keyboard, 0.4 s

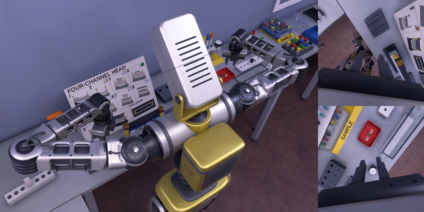R 402 1005 1164, 5 96 28, 98 0 -18, 28. L -183 984 665, 0 100 0, 18 0 98, 36. Base. Camera 1216, 2 76 65, 100 -3 0

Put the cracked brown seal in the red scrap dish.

R> a2 r3 s9
